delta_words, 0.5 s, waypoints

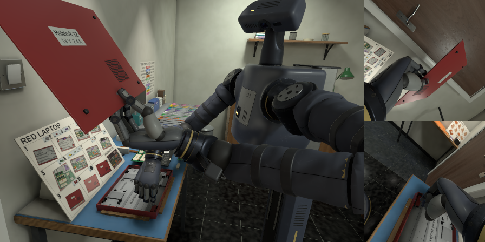R -77 475 633, 0 100 -1, -16 -1 -99, 0, tips 21 45 80, 17 48 125, 6 43 74, -10 40 66, -22 39 60. L -106 79 393, -50 -86 9, 86 -50 6, 0, tips 14 -41 123, 21 -53 125, 2 -51 125, -12 -49 118, -28 -53 108. Base. Camera 522, 1 29 96, 100 -4 0

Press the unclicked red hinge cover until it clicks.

R down 16 tipaway 0t500500500i500501500m500500500r500500500l500501501 L right 0 ccw 1t501461475i499520490m504513492r500502499 B500500500
